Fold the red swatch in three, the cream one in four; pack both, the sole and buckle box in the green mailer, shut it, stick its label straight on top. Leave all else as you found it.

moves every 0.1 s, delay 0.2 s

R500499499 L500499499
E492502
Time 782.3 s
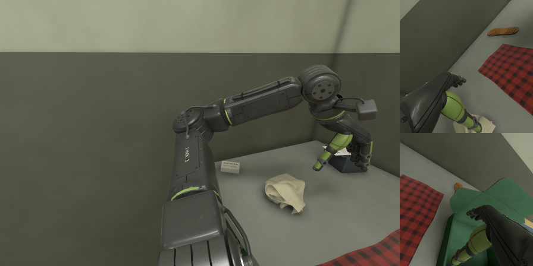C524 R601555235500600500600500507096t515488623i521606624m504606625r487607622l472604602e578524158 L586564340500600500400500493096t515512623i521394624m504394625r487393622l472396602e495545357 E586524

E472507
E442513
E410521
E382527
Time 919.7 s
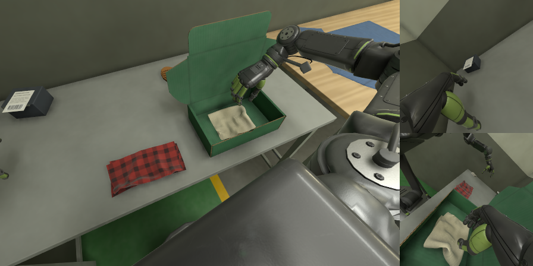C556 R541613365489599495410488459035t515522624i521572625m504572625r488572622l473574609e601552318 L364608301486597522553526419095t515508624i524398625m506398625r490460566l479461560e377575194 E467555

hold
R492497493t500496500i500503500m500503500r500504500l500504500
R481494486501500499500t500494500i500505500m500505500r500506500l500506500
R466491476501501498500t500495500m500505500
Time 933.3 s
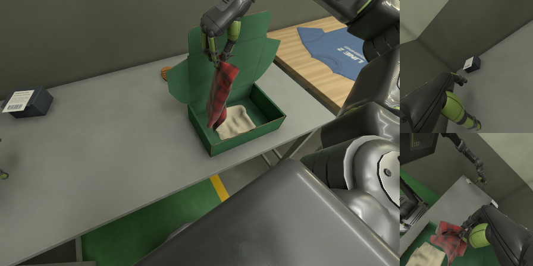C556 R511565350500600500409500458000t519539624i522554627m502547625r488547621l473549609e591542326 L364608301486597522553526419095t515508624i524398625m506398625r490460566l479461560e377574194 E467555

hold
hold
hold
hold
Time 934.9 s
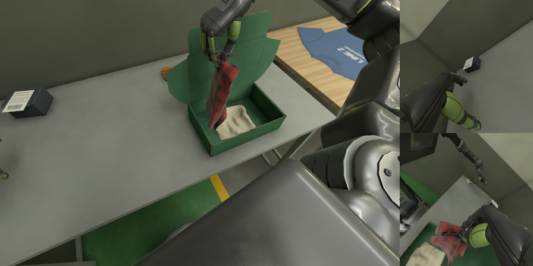C556 R511565350500600500409500458000t519539624i522554627m502547625r488547621l473549609e591542326 L364608301486597522553526419095t515508624i524398625m506398625r490460566l479461560e377574194 E467555

Lt500503499i497497499m498496500r496454553l497476546
Lr496436540l492442539
Lr499446515l491440517
Lt500501500r501477500l497463499
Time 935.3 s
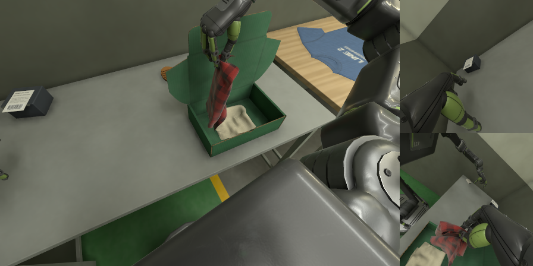C556 R511565350500600500409500458000t519539624i522554627m502547625r488547621l473549609e591542326 L364608301486597522553526419096t515512623i521395624m504394625r486410623l473423610e377574194 E467555

Lr501490498l500486495
Ll501493496
hold
R500497499 L501499499500501500500t500493501i500506501m500507500r500508500l500507503
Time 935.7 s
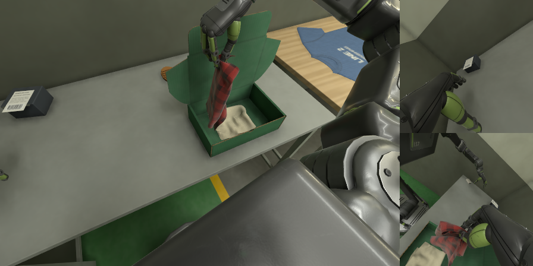C556 R511565350500600500409500458000t519539624i522554627m502547625r488547621l473549609e591542326 L364608301486597522553526419096t515512623i521394624m504394625r487394622l472398604e377574194 E467555

R499491498 L502499499499503500500t500488501i500512501m500512500r500512500l500510505
R496483497 L504500498499505500500t500485501i500514501m500512500r500512500l500511505
R490473494e489487506 L507501498499509501500t500487500i500512500m500512500r500512500l500512502
R482469488e484482508 L511502498498513501500t500487500i500511500m500512500r500512500l500512501
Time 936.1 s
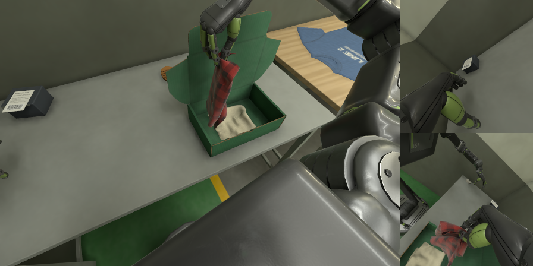C556 R511562350500600500409500459000t519539624i522554627m502547625r488547621l473549609e590540327 L365608301487597521550525417081t515501624i521406625m504405625r487405622l472408608e376574194 E467555

R470479481501500500500 L513502498497516501500t500487500i500511500m500512500r500512500l500505500
R459491475 L515503499497519500500t500495500i500510500m500511500r500506500l500502499
R456499473 L515504499497519500500t500496500i500505500m500505500r500505500
R455503472 L515503499497519501500t500501500i501500500m499500500r500504500
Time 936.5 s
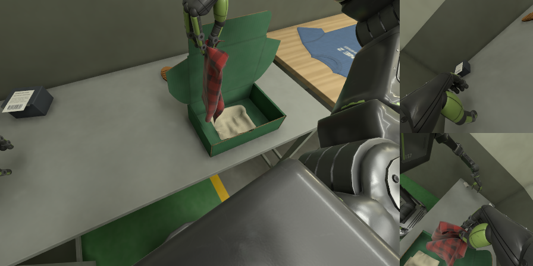C556 R498553342500600500409500458000t519539624i522554627m502547625r488547621l473549609e582534331 L371610301490597520528522407052t515487624i521420626m504419625r487418622l473419610e376572192 E467555

R459506474e473491510 L516503498497519501500t500494500i500502500m500501500
R461507476e472491509 L516503498497519501500t500497500i500501500
R463509478e472492508 L515502499498518501500t500493499i500505499m500503499
R464511479 L515502499498518500500t500501500i500501500m500501500
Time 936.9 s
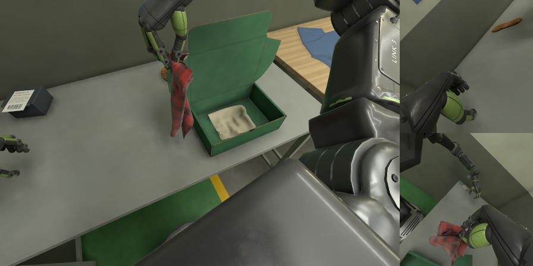C556 R479555331501600500409501458000t519539624i522554627m502547625r488547621l473549609e570530336 L378611300494598518500518402046t515483624i521422626m504422625r488422622l473420609e376570192 E467555

R465512479 L516503499497518500500t500501500i500499500
R465512479 L516503499497518501500
R465512480e467495504 L516503499497519501500i500499500
R466512481e467496503 L516502499497519501500
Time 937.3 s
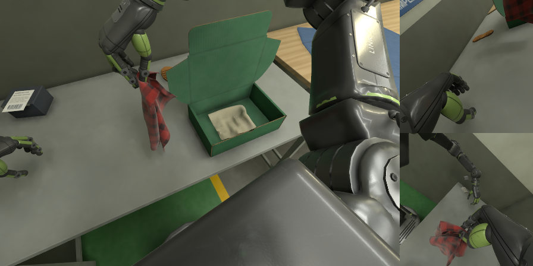C556 R463561322501600500409501458000t519539624i522554627m502547625r488547621l473549609e556528339 L385613300498599515473514405046t515483624i521423625m504423625r488422622l473420609e376571195 E467555

R470513482e469499502 L516502499497518501500
R475513484e474500501 L515502499497516501500
R480512487e479501500 L513502499498515501500
R484512489e481503500 L513502499498515501500
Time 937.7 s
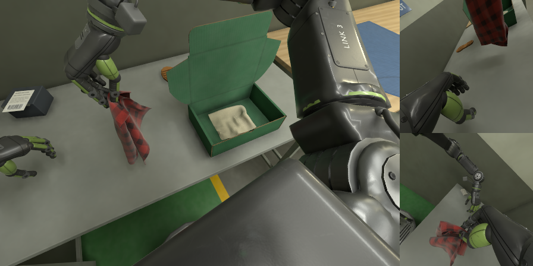C556 R449567314501600500409501458000t519539624i522554627m502547625r488547621l473549609e543527340 L391615300500599511448509415046t515483624i521423625m504423625r488422622l473420609e376573201 E467555

R486513490e483504500 L514502499497515501500
R487514491e484505500 L514502500497516501500
R490516492e487506500 L516503500497518501500
R494517495e492507501 L518503499497519501500
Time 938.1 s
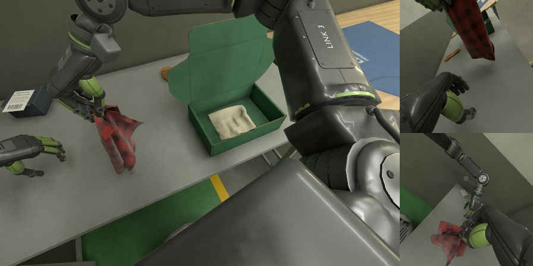C556 R441574310500600500409500458000t519539624i522554627m502547625r488547621l473549609e535528340 L397617299501600506427505432046t515483624i521423625m504423625r488422622l473420609e377574207 E467555

R501518498e499508502 L518503499497519501500
R507518501500499501500e506509503 L518503499497517501500
R513518505499499502500 L518503499497512500500
R517517507499500502500 L517502499499507500500
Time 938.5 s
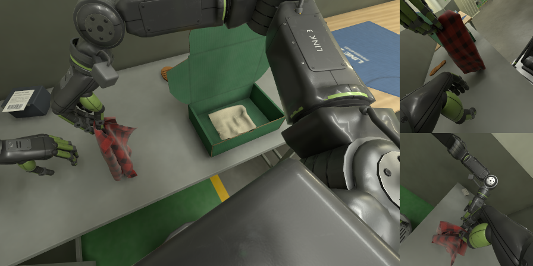C556 R440581309500600500409500458000t519539624i522554627m502547625r488547621l473549609e534531340 L404618299501600502412502452046t515483624i521423625m504423625r488422622l473420609e378575215 E467555

R519518507499500503500 L516503499
R521518508499500503500 L515503499500501500500
R522517509498500503500 L514503499
R522516509498500503500 L513502499
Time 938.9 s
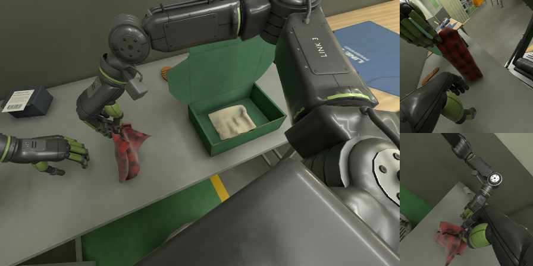C556 R449591313496600498409495458000t519539624i522554627m502547625r488547621l473549609e544538342 L411620299501600501409501458046t515483624i521423625m504423625r488422622l473420609e379577217 E467555

R522516509498500503500 L512502499
R522515509499500504500e526512497 L512502499
R523514509499500504500 L512502498e501501502
R523513509498500503500 L511501498
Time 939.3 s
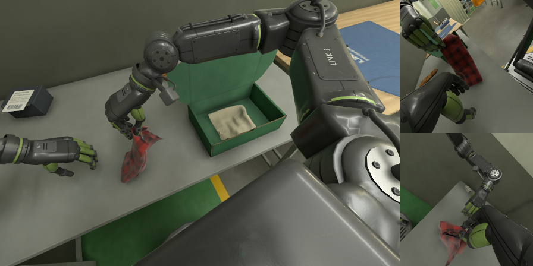C556 R458597317490599496410489458000t519539624i522554627m502547625r488547621l473549609e556543342 L416621298501600500409501458046t515483624i521423625m504423625r488422622l473420609e379578217 E467555

R522512510498500503500 L510500499
R522514509498500503500 L510504499
R517509506499500503500 L508501499
R510505503 L505500499
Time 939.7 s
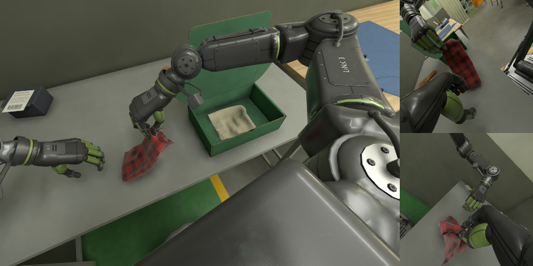C556 R466604321486599493410484459000t519539624i522554627m502547625r488547621l473549609e568550339 L420623298501600501409502458046t515483624i521423625m504423625r488422622l473420609e379579218 E467555

R504502501
hold
L500499499
hold
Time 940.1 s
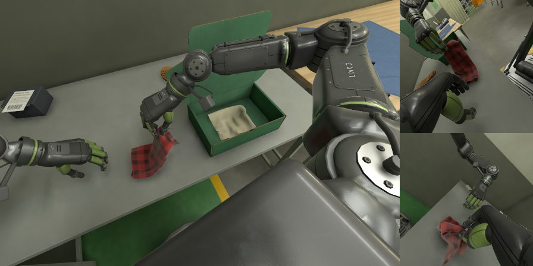C556 R469606323484599493411483459000t519539624i522554627m502547625r488547621l473549609e571551338 L421623298501600501409502458046t515483624i521423625m504423625r488422622l473420609e379579218 E467555

hold
hold
L500499498
hold
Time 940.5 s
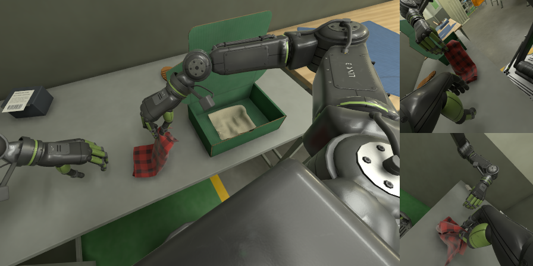C556 R469606323485599493411483459000t519539624i522554627m502547625r488547621l473549609e571551338 L421623298501600501409502458046t515483624i521423625m504423625r488422622l473420609e379579218 E467555

hold
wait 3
R502500500500500501500t500530485i497477490m503491495 L506500502500501501500t500502500i500499500m500499500r500499500l500499500
R505502500500501501500t501536480i496473487m503489493 L513502506500502501500
R508506501499502502500t502537479m503488493 L523503512500503500500t500501500
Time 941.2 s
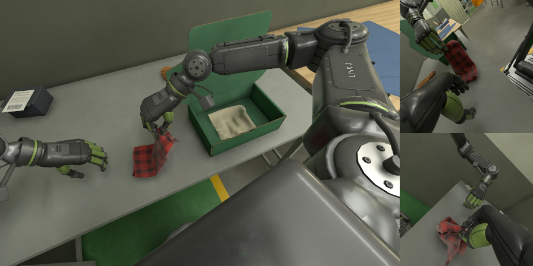C556 R469606323484599493411483459000t519539624i522555627m502547625r488547621l473549609e571552338 L421623298501600501409501458046t515483624i521423625m504423625r488422622l473420609e380579219 E467555

R510508501499502502500 L531505517500504500500
R512509502499503502500 L536506520500505500500
R512510502499503502500i496472486 L536506520500505500500
R512510502499503502500 L536506520500505500500
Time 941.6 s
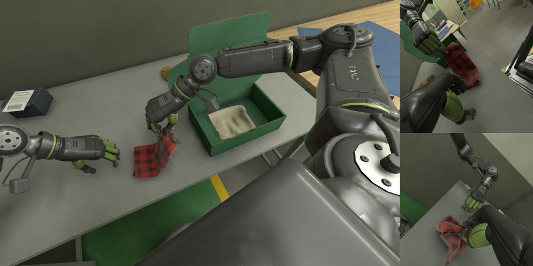C556 R473609324481598492410480462000t520540623i522555627m503547625r488547621l473549609e576554336 L434626305501600500407501464048t515485624i521422625m504422625r487421622l473419609e384583230 E467555

R511509501500503502500 L535507519500505500500
R510507501500502502500 L530511516501504500500e518505525
R508505501499502502500 L523517512501503500500e515506518
R504503500 L513521506
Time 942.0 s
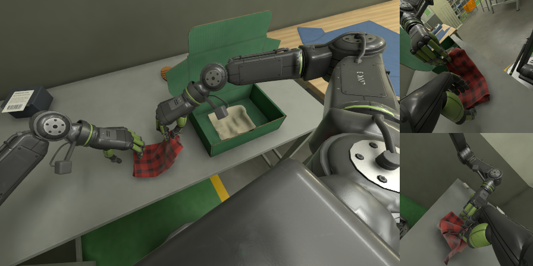C556 R478614325478597492409476466000t520540623i522555627m503546625r488547621l473549609e582556332 L449630314501600500404501471048t515485624i521422625m504422625r487421622l473419609e392586242 E467555

L504523501
L499519499
L499514498
L500508499
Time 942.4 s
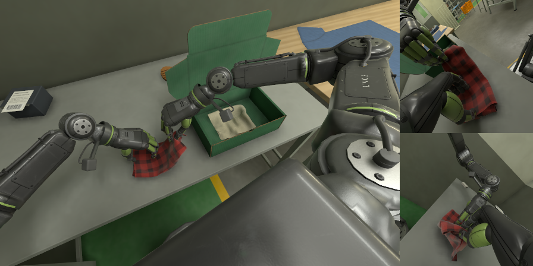C556 R479615325477597491409475467000t520540623i522555627m503546625r488547621l473549609e583556332 L452638316501600500404501472048t515485624i521422625m504422625r487421622l473419609e396589244 E467555

L500504499
hold
hold
hold
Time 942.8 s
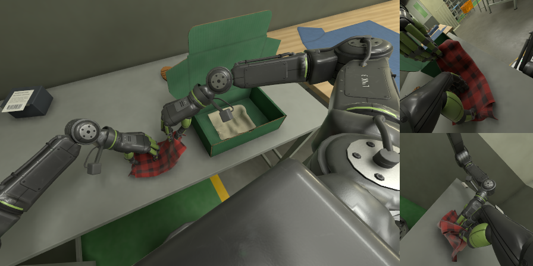C556 R479614325477597492409475467000t520540623i522555627m503546625r488547621l473549609e583556332 L452642316501600500404501472048t515485624i521422625m504422625r487421622l473419609e397591244 E467555

hold
L500500499
L499500499
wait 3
L499501498
hold
L500502499
L500503499
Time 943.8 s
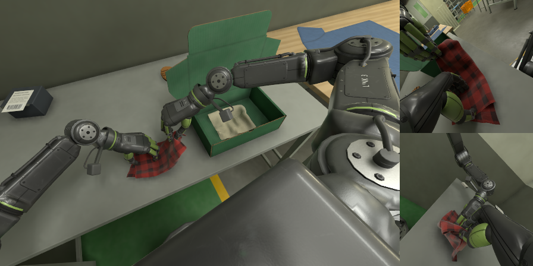C556 R479614325477597492409475467000t520540623i522555627m503546625r488547621l473549609e583556332 L452642316501600501404501472048t515485624i521421625m504421625r487421622l473419609e396591244 E467555

hold
Lt500500501
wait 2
Lt500495500i500505500m500505500r500505500l500506500
hold
Lt500494499m500505500r500505500l500506500
Lt500494499i500505500m500505500r500505500l500505500
